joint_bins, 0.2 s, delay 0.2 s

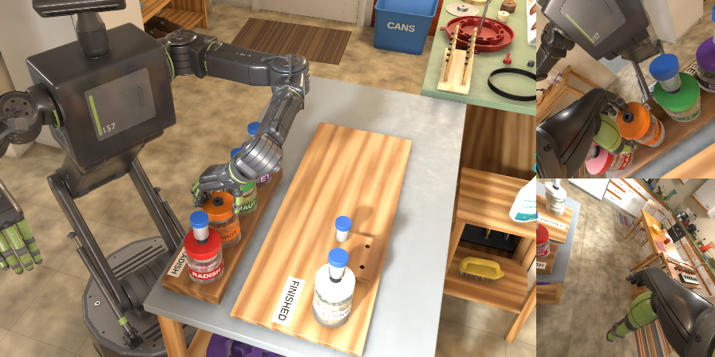R joints 52 82 -11 128 87 -98 39, 359 -352 280, 0 0 -100, 100 0 0, 96, tips 15 -12 123, 21 106 124, 4 106 125, -13 107 122, -28 104 102. L joints 95 22 -92 80 133 -96 -98, 409 51 149, -3 -2 -100, 92 38 -3, 66, tips 9 -8 124, 20 -86 126, 6 -92 127, -12 -86 122, -27 -88 110. Torso joints 376. Base. Camera 1112 -414 991, -56 48 -68, 65 76 0

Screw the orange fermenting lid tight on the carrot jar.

128 128 128 128 128 128 128 255 128 128 128 128 128 128 128 128 128 128 128 128 128 128 128 131 128 131 126 130 124 130 177 128 128 128 128 128 128 127 134 127 128 128 128 128 128 128 128 128 128 128
